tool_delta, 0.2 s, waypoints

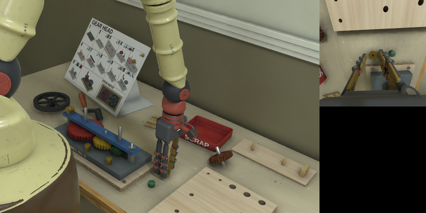R 84 786 1029, -1 100 0, -64 -1 -77, 42. Base. Camera 823, 4 48 87, 100 -8 0

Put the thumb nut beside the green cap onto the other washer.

R499500509500500500500 B500500500
